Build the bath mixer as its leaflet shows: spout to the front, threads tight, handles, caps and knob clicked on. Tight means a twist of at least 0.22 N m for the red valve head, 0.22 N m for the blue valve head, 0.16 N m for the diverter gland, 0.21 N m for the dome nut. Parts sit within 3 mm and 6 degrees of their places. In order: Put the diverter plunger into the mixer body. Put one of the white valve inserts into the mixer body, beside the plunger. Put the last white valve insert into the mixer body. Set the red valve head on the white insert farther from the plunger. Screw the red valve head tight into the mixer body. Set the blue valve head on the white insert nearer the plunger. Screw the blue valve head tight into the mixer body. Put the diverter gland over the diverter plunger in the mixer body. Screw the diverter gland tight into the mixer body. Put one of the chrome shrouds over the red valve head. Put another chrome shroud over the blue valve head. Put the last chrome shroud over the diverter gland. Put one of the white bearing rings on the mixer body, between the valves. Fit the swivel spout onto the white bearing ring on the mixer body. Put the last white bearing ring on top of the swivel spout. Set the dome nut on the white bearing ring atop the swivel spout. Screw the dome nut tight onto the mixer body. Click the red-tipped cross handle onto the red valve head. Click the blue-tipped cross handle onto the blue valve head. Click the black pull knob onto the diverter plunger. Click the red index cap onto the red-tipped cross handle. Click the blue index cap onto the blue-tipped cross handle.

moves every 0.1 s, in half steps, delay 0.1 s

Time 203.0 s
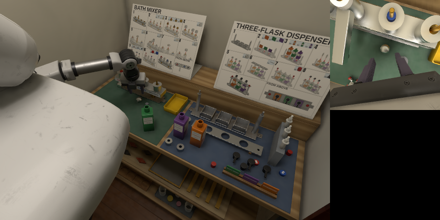C544 R458650438501596529600500497050e378594379

hold
hold
R500510504500500500495
R501522509
R501542513
R501556518e502536511
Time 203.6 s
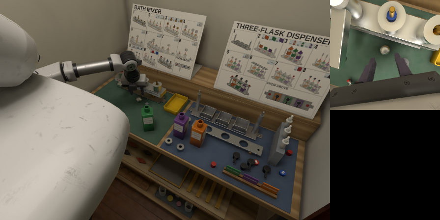C544 R458653439501596529600500497045e378595379

R499560519
R500556516
R500540512
R501524506
R500510504
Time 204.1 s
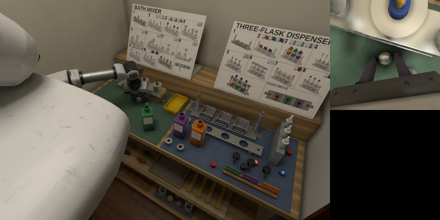C544 R458666443501596529600500497045e379603382

hold
hold
hold
R500500500500500500476
hold
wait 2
